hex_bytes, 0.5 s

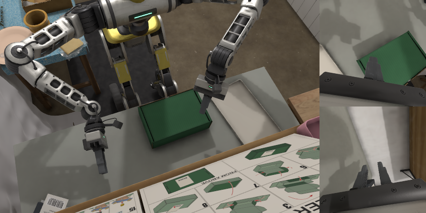R -179 875 183, 25 16 -95, 0 -99 -16, 27. L 165 883 404, -21 82 -54, -93 0 37, 0. Base. Camera 1821, 1 90 43, 100 -1 0

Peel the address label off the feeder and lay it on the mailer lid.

59E7D695E78D4027FFB99800800800800800800FFF800800800
